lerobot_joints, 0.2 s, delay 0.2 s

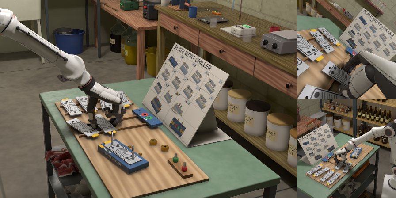R joints 16 13 117 -1 16 -7, 633 -142 32, -1 1 -100, 96 -27 -1, 56, tips 21 28 177, 34 105 178, 9 106 178, -14 58 94, -30 56 85. Torso joints 459. Base. Camera -363 -1322 806, 66 63 -40, 70 -72 3
{"j1.pos": 16.3, "j2.pos": 12.9, "j3.pos": 116.6, "j4.pos": -1.4, "j5.pos": 16.4, "j6.pos": -7.3, "grip.pos": 41, "thumb_x.pos": 21.1, "thumb_y.pos": 27.8, "thumb_z.pos": 176.6, "index_x.pos": 33.6, "index_y.pos": 104.9, "index_z.pos": 178.1, "middle_x.pos": 8.8, "middle_y.pos": 105.5, "middle_z.pos": 177.8, "ring_x.pos": -13.9, "ring_y.pos": 57.5, "ring_z.pos": 94.1, "little_x.pos": -30.0, "little_y.pos": 55.6, "little_z.pos": 84.8, "t1.pos": 459.5, "forward.pos": 0.0, "left.pos": 0.0, "turn_left.pos": 0.0}

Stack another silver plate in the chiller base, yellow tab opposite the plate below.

{"j1.pos": 16.3, "j2.pos": 13.0, "j3.pos": 116.5, "j4.pos": -1.6, "j5.pos": 16.5, "j6.pos": -7.2, "grip.pos": 25, "thumb_x.pos": 21.2, "thumb_y.pos": 30.0, "thumb_z.pos": 176.7, "index_x.pos": 33.7, "index_y.pos": 96.8, "index_z.pos": 178.2, "middle_x.pos": 8.8, "middle_y.pos": 101.0, "middle_z.pos": 177.8, "ring_x.pos": -14.0, "ring_y.pos": 57.7, "ring_z.pos": 93.2, "little_x.pos": -30.0, "little_y.pos": 55.3, "little_z.pos": 84.8, "t1.pos": 459.5, "forward.pos": 0.0, "left.pos": -0.1, "turn_left.pos": 0.0}
